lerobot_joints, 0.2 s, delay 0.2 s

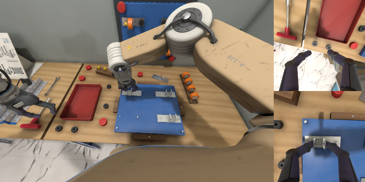R joints 100 -12 -121 73 -66 3 -76, 452 -60 60, 25 -11 -96, -30 -95 3, 23, tips 0 -20 144, 0 20 146. L joints 111 49 -105 118 -84 12 -113, 347 321 154, 0 0 -100, 0 -100 0, 45, tips 0 31 146, 0 -30 146. Torso joints 515. Base. Camera 92 -15 554, 56 -14 -81, -25 -97 0
{"right_j1.pos": 100.4, "right_j2.pos": -11.8, "right_j3.pos": -121.1, "right_j4.pos": 73.4, "right_j5.pos": -66.1, "right_j6.pos": 2.6, "right_j7.pos": -76.0, "right_grip.pos": 18, "right_thumb_x.pos": 0.0, "right_thumb_y.pos": -20.0, "right_thumb_z.pos": 144.3, "right_index_x.pos": 0.0, "right_index_y.pos": 19.7, "right_index_z.pos": 146.0, "left_j1.pos": 111.4, "left_j2.pos": 49.1, "left_j3.pos": -105.5, "left_j4.pos": 117.7, "left_j5.pos": -84.0, "left_j6.pos": 11.6, "left_j7.pos": -112.6, "left_grip.pos": 35, "left_thumb_x.pos": 0.0, "left_thumb_y.pos": 31.0, "left_thumb_z.pos": 146.1, "left_index_x.pos": 0.0, "left_index_y.pos": -30.3, "left_index_z.pos": 146.2, "t1.pos": 515.2, "forward.pos": 0.0, "left.pos": 0.0, "turn_left.pos": 0.0}

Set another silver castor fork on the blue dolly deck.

{"right_j1.pos": 100.7, "right_j2.pos": -11.7, "right_j3.pos": -120.9, "right_j4.pos": 73.7, "right_j5.pos": -66.4, "right_j6.pos": 2.7, "right_j7.pos": -76.0, "right_grip.pos": 22, "right_thumb_x.pos": 0.0, "right_thumb_y.pos": -24.0, "right_thumb_z.pos": 144.7, "right_index_x.pos": 0.0, "right_index_y.pos": 22.8, "right_index_z.pos": 146.1, "left_j1.pos": 111.4, "left_j2.pos": 49.0, "left_j3.pos": -105.5, "left_j4.pos": 117.7, "left_j5.pos": -84.0, "left_j6.pos": 11.6, "left_j7.pos": -112.5, "left_grip.pos": 36, "left_thumb_x.pos": 0.0, "left_thumb_y.pos": 31.6, "left_thumb_z.pos": 145.6, "left_index_x.pos": 0.0, "left_index_y.pos": -30.4, "left_index_z.pos": 146.1, "t1.pos": 515.2, "forward.pos": 0.0, "left.pos": 0.0, "turn_left.pos": 0.0}
